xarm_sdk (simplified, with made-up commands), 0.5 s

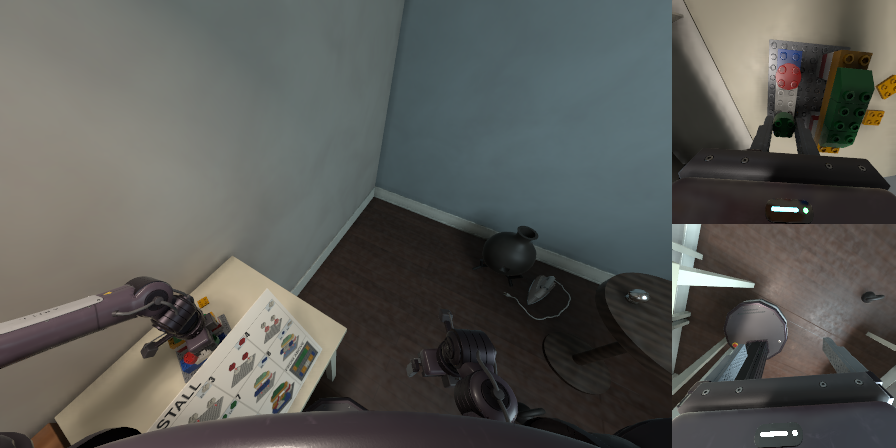R 242 -250 118, 0 0 -100, 0 -100 0, 110. L 335 359 75, 0 0 -100, 80 60 0, 30. Base. Camera 132 1 806, 67 -1 -75, -2 -100 0
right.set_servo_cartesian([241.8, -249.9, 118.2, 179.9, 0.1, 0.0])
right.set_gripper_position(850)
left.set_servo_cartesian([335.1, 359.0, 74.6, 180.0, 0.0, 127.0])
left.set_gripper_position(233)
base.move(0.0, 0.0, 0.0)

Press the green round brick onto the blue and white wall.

right.set_servo_cartesian([242.0, -250.0, 118.2, 180.0, 0.1, 0.0])
left.set_servo_cartesian([334.4, 360.1, 70.5, 179.9, 0.1, 126.9])
left.set_gripper_position(154)
